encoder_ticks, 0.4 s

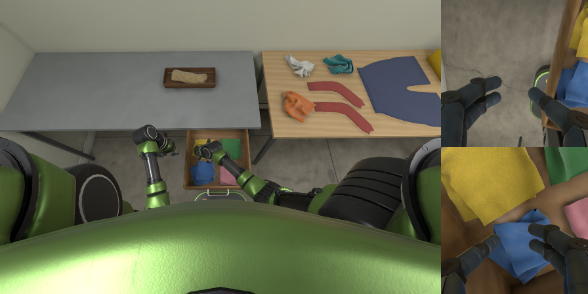R joints -43 2 74 23 -42 144, 383 100 760, 0 -1 -100, -39 -92 1, 36, tips 0 -27 146, 12 26 147, -12 26 147. L joints 16 -13 114 26 -106 82, 364 285 892, 0 24 -97, 2 -97 -24, 34, tips 0 26 146, 12 -25 146, -12 -25 147. Torso joints 732. Base. Head 0 69. Camera 88 1 1712, 36 0 -93, 0 -100 0
1558,2074,2893,2308,1573,3681,36,0,-27,146,12,26,147,-12,26,147,2227,1895,3345,2350,845,2977,34,0,26,146,12,-25,146,-12,-25,147,732,0,0,2048,2048,2830

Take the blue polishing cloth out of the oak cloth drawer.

1531,2096,2838,2291,1625,3721,36,0,-28,146,12,26,147,-12,26,147,2227,1895,3345,2350,845,2977,34,0,26,146,12,-26,147,-12,-25,147,732,0,0,2048,2049,2830
